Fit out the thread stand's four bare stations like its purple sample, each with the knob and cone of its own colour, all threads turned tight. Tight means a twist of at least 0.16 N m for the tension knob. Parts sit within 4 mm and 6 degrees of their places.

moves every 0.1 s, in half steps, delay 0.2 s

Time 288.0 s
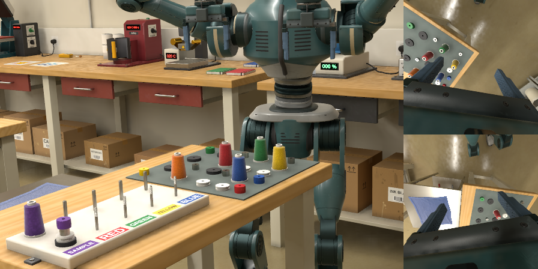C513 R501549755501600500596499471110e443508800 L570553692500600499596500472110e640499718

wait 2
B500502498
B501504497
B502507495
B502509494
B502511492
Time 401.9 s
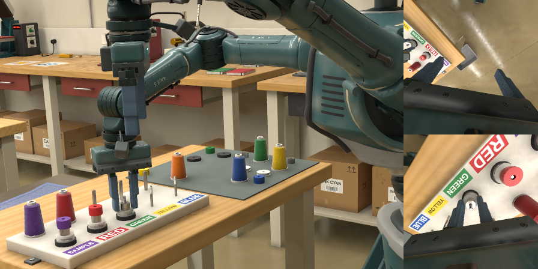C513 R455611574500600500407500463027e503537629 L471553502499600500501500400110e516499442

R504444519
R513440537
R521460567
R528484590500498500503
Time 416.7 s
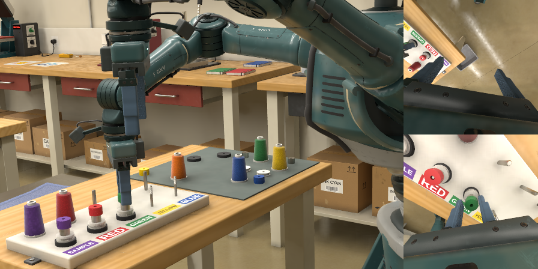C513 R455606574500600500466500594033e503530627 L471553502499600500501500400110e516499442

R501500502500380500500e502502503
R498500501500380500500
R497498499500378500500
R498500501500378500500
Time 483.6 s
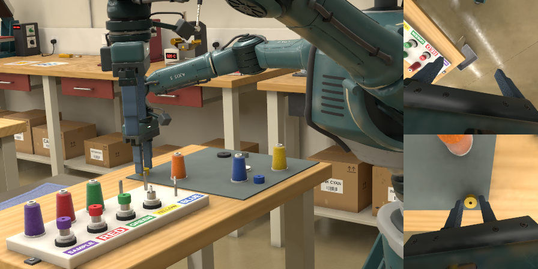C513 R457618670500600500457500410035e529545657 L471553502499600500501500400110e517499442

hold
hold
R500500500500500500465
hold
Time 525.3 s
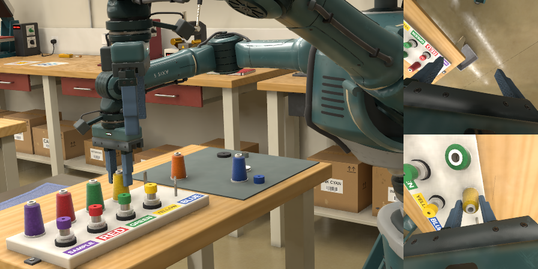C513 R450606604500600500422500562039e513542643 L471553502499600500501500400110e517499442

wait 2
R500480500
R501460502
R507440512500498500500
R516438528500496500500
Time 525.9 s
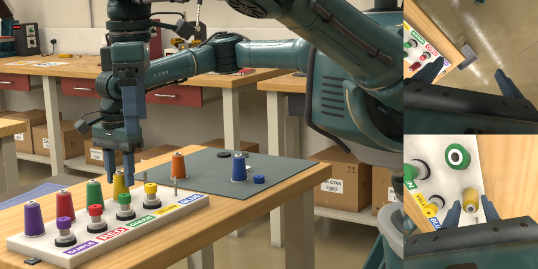C513 R450605604500600500422500562044e513542643 L471553502499600500501500400110e517499442

R533456555500492500500
R548482581500488500500e562490556
R555498596500486500500e576496562
R557502599500486500503e578500556
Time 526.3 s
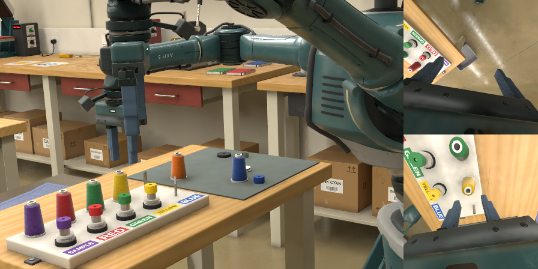C513 R454594610500600500420500560044e518537648 L471553502499600500501500400110e517499442

R559502600499486498500
R558500601499486498500
R558502601500486500500
R557500599502486499500
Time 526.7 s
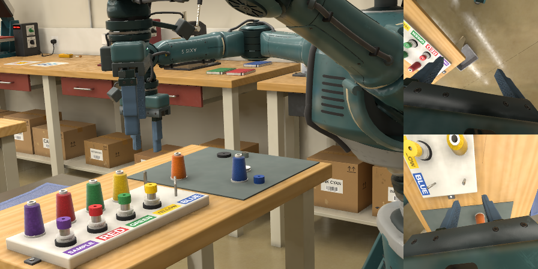C513 R465594630500600499414500551047e534537660 L471553502499600500501500400110e517498442

R557498599502486499500
R557500599500486500500
R559500600500486500500
R559500600502486499503
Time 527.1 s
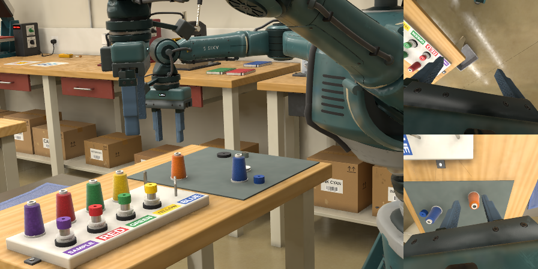C513 R478594651500600499409500542047e551539667 L471553502499600500501500400110e517499442

R557500599502486499500
R557500599500484500500
R558502601500484500500
R557506599500486500500
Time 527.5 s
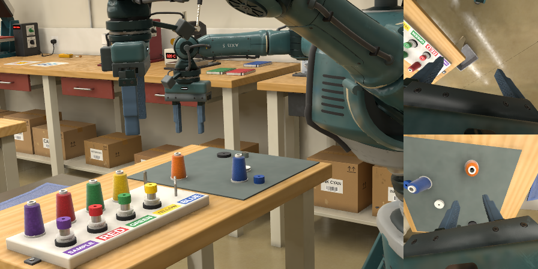C513 R490594671500600500406500533050e565540670 L471553502499600500501500400110e517499442

R553520594500486500500
R550540589500488500500e521506499
R548560581502488499500e512508500
R541570569502490499500e502506499
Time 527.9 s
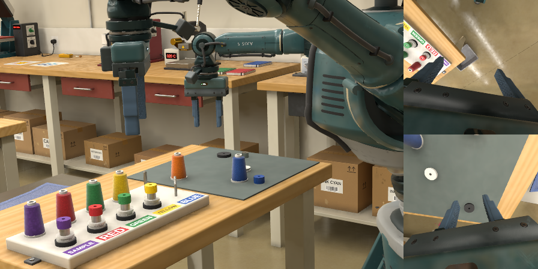C513 R502595692499600499403500523050e574540670 L471553502499600500501500400110e517499442

R527558545
R514540524500498500500
R504518507500498500500
R501506502
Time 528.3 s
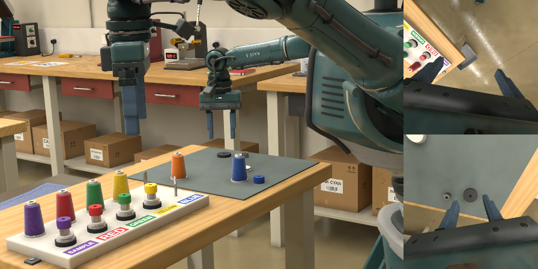C513 R511608706500600499401500516050e575541670 L471553502499600500501500400110e517499442

hold
R500500500
R500502500
R500512500
R500524500
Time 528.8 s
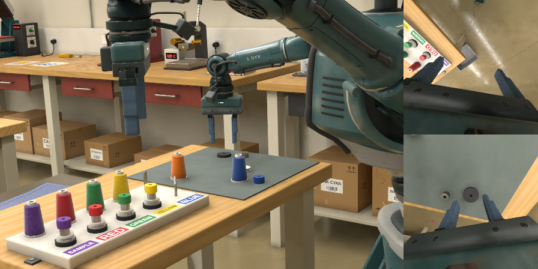C513 R511611707500600499401500515050e574541670 L471553502499600500501500400110e517499442

R498532501
R498536501
R500532500
R500522500
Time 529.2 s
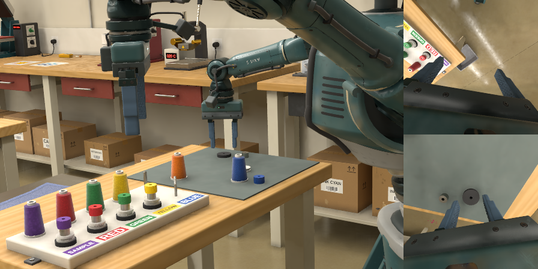C513 R511615707500600499401500515050e573541670 L471553502499600500501500400110e517499442

R500512500
R500506500
hold
hold
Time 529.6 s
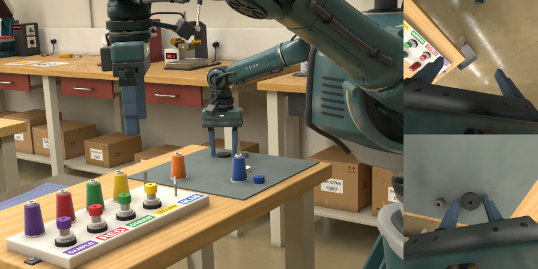C513 R511620707500600499401500515050e572542670 L471553502499600500501500400110e517499442

R500500500500500500460
R500500500500500500460
R500500500500500500460
R500500500500500500490
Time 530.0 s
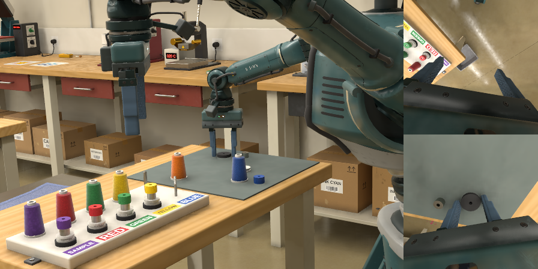C513 R511620707500600499401500515040e571542670 L471553502499600500501500400110e517499442

R500500500500500500490
R500500500500500500490
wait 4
R500482500
R499460498
R498428489500498500500
R493408476500496500500
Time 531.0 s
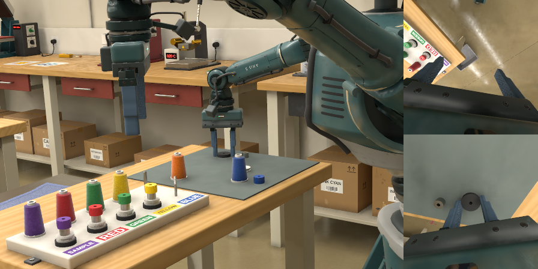C513 R511619707500600499401500515038e572542670 L471553502499600500501500400110e517499442

R485414448500492500500
R477436423500488500500
R472466405500486500500
R468488396499484498500
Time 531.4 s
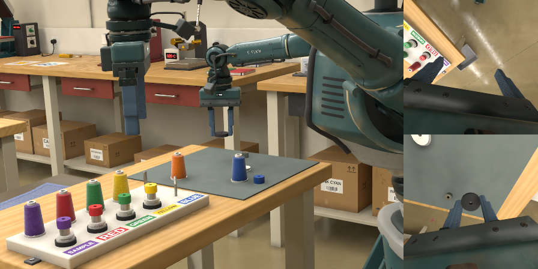C513 R509603702499600499401500513038e577540670 L471553502499600500501500400110e517499442

R468500391499484498500
R467502389500484500500
R469502388498484501500
R468500391498484501500
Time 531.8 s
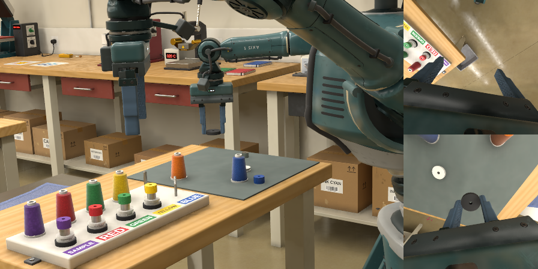C513 R503598681500600500400500501038e577540670 L471553502499600500501500400110e517499442

R469500393500484500500
R468500391500484500500
R468500391499484498500
R468500391497484499500
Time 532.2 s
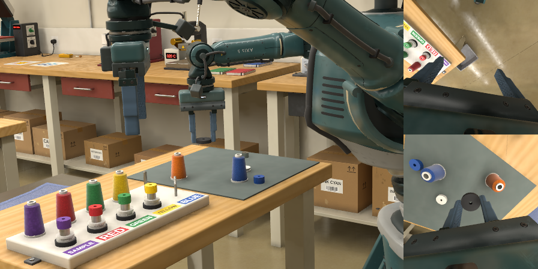C513 R496598658500600500400500490038e570540670 L471553502499600500501500400110e517499442

R468500391498482501500e428500489 Le500500500
R468500391498482501500
R466498392500484500500
R469500393500484500500
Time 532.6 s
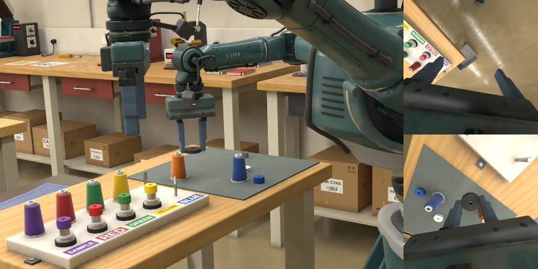C513 R489599635501600500402501478038e556542668 L471553502499600500501500400110e517499442

R471502401500486500500
R475504415498486501500
R483512445
R491520473498496501500
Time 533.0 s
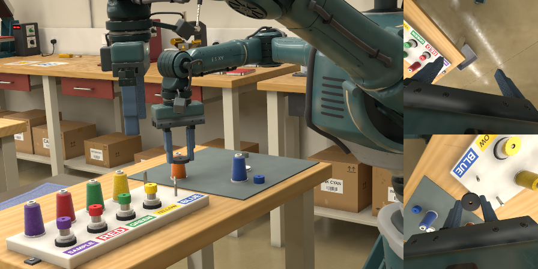C513 R482598613501600500406501467038e538542662 L471553502499600500501500400110e517499442

R498516492500498500500
hold
R500500500
hold
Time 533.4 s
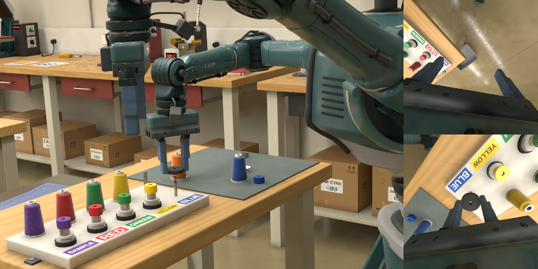C513 R480601606500600500407500463038e532544659 L471553502499600500501500400110e517499442

hold
R501504502
R501510502
R501512502
R500510500
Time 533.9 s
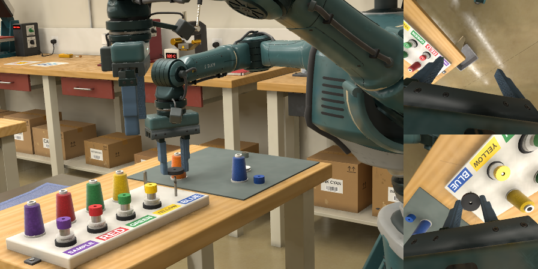C513 R480602606500600500407500463038e532544659 L471553502499600500501500400110e517499442

R500508500
R500508500
R500506500
hold
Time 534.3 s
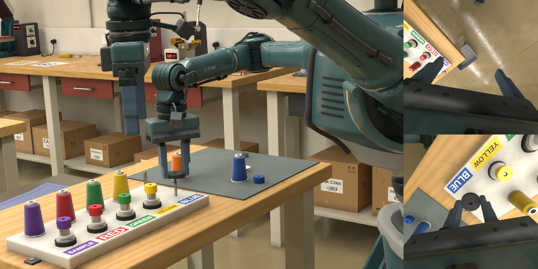C513 R480604606500600500407500463038e532545659 L471553502499600500501500400110e517499442

hold
hold
R500512500e496494498
R500526500e496498498
R500538500e500510500
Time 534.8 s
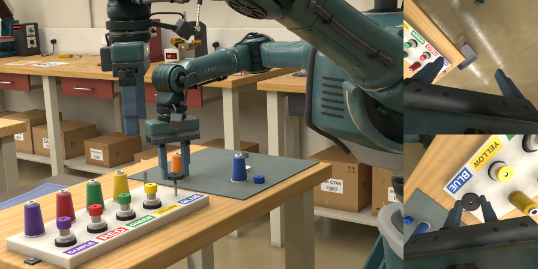C513 R480605606500600500407500463038e532545659 L471553502499600500501500400110e517499442

R500542500
R500534500
R500524500
R500514500
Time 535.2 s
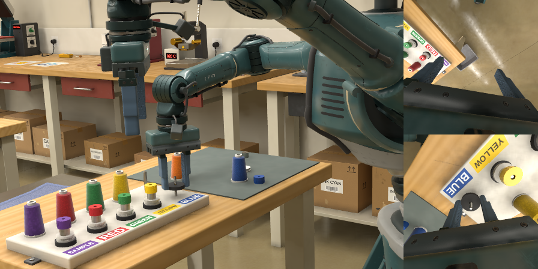C513 R480612606500600500407500463038e532546659 L471553502499600500501500400110e517499442

R500508500500500500510
hold
hold
hold
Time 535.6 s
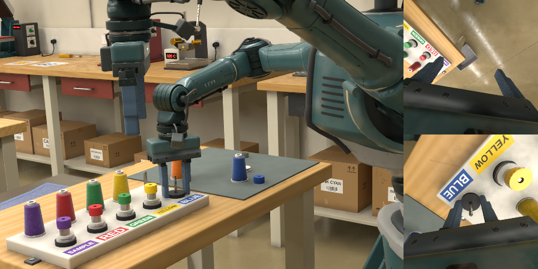C513 R480615606500600500407500463042e531547658 L471553502499600500501500400110e517499442

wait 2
R500482500
R502460503
R511432514
R523418531
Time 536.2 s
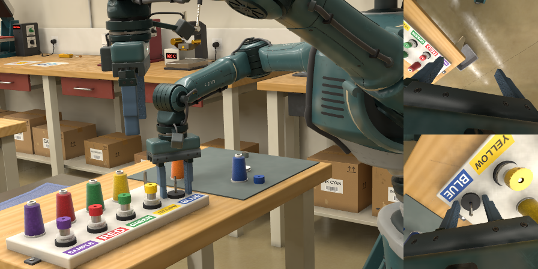C513 R480614606500600500407500463048e531547658 L471553502499600500501500400110e517499442

R538438556
R554470579500500500497
R562492593500500500497
R566500596
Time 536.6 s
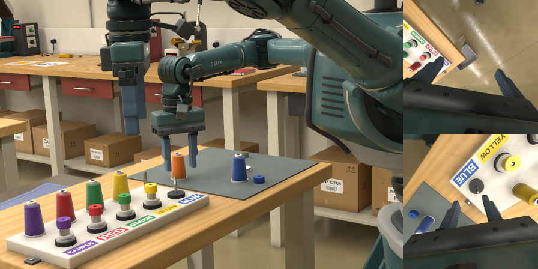C513 R484600612500600500407500463048e539543663 L471553502499600500501500400110e517499442

R565500594
R563500595
R563500595
R563502595e601494498
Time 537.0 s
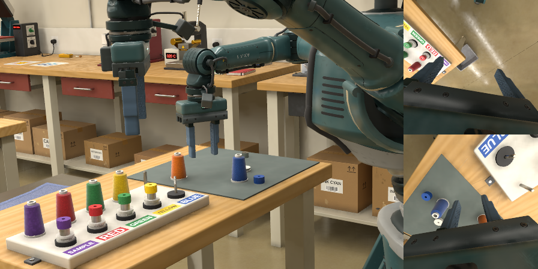C513 R498599632500600499407499463045e563541669 L471553502499600500501500400110e517499442

R563506595502500499497e595500492
R562512593502500499497
R557534585
R549554571
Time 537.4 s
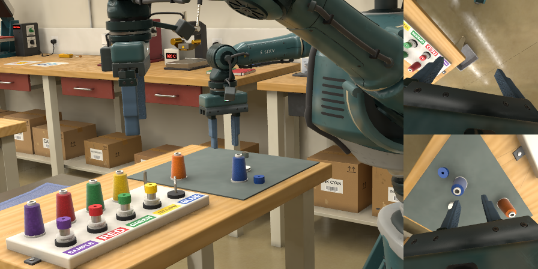C513 R511599651500600499407499463042e584540669 L471553502499600500501500400110e517499442

R532554546499500498500
R515538526
R505518509
R501506502
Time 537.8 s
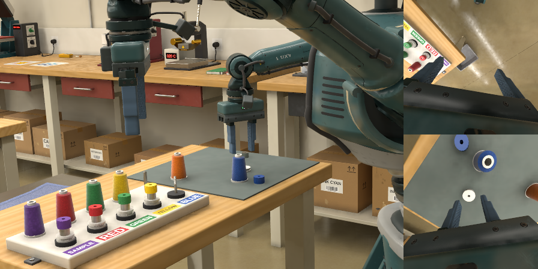C513 R522608666500600499407500463042e595539666 L471553502499600500501500400110e517499442

hold
hold
R498512501
R498524501
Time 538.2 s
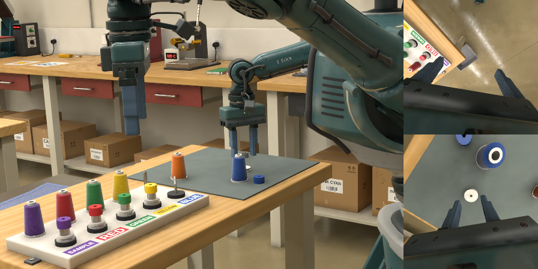C513 R522611667500600499407500463042e595538666 L471553502499600500501500400110e517499442

R498534501e493508504
R500536500
R499532498
R500524500
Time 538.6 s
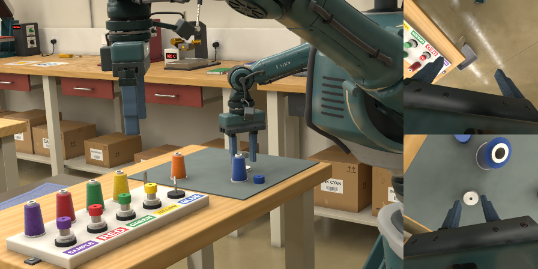C513 R522616667501600499407500463042e594539667 L471553502499600500501500400110e517499442

R500512500
R500506500
hold
hold
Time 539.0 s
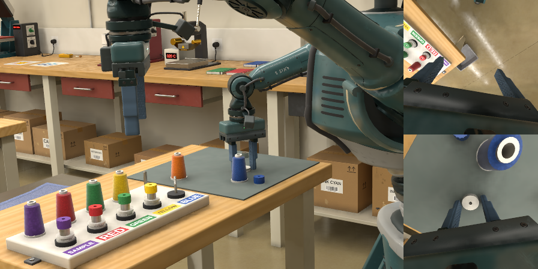C513 R522620667500600499407500463042e592539667 L471553502499600500501500400110e517499442

R500500500500500500460
R500500500500500500460
R500500500500500500460
hold
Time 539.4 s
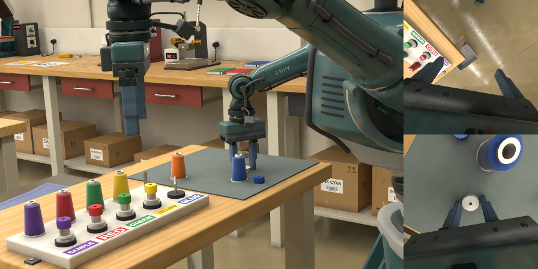C513 R522620667500600499407500463035e592539667 L471553502499600500501500400110e517499442

hold
hold
R500486500
R500466500
R496436493
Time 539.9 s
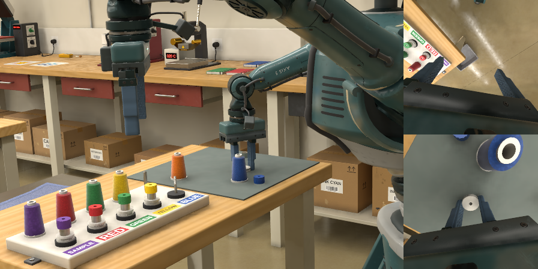C513 R522620667501600499407500463032e592539667 L471553502499600500501500400110e517499442

R490416483
R476414463
R463430445
R450458427
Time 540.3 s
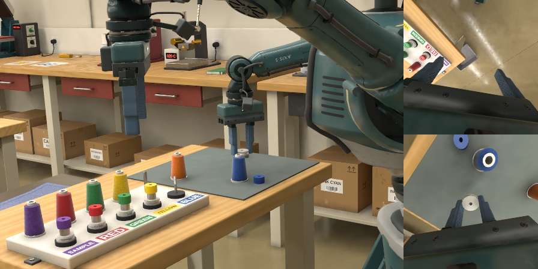C513 R520604664500600499407500463032e594539667 L471553502499600500501500400110e517499442

R444484417
R441498412
R441500412
R441500412
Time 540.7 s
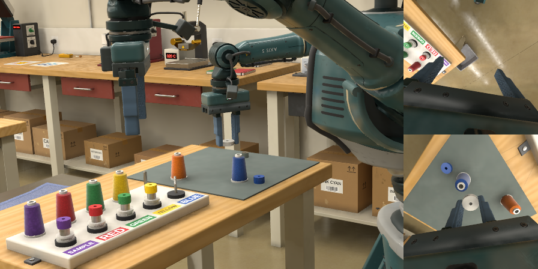C513 R510599650501600500407501463032e584539669 L471553502499600500501500400110e517499442

R441500412
R442500414
R442500414
R441500412e397502475
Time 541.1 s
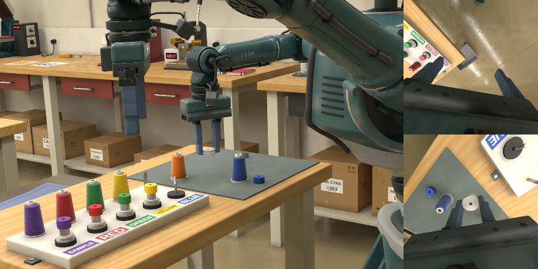C513 R498599631501600500407501463032e564541670 L471553502499600500501500400110e517499442

R442500414e399498467
R447500422e411496464
R457506435e428502466
R473512458e455506475
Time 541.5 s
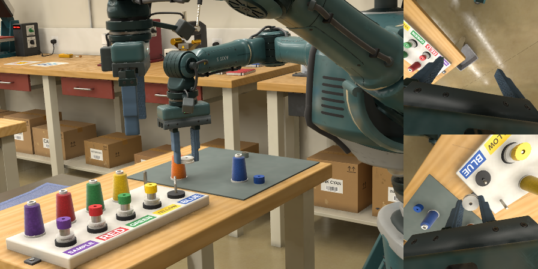C513 R485599613501600500407501463032e543542664 L471553502499600500501500400110e517499442

R489520481
R497514495
hold
hold
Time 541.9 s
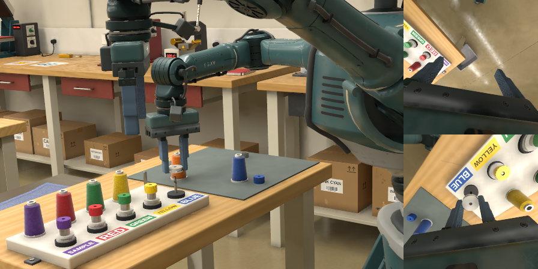C513 R480601606501600500407501463032e532543659 L471553502499600500501500400110e517499442

hold
R498504501
R498510501
R500512500
R500510500
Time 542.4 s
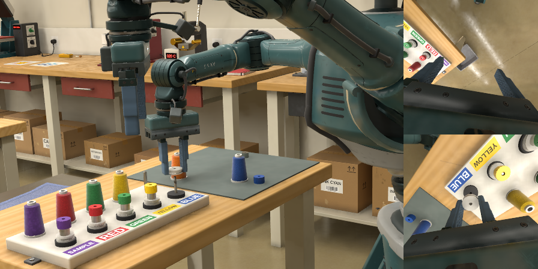C513 R480602606501600500407500463032e532543659 L471553502499600500501500400110e517499442

R500508500
R500508500
R500506500
hold
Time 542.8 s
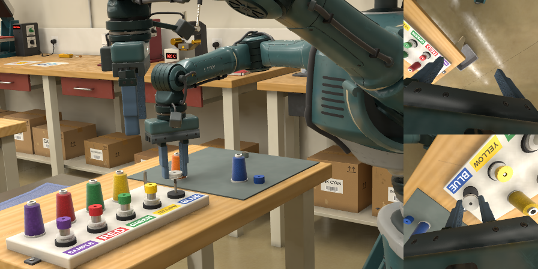C513 R480604606501600500407500463032e532544659 L471553502499600500501500400110e517499442

hold
hold
R500510500
R500522500
R500530500
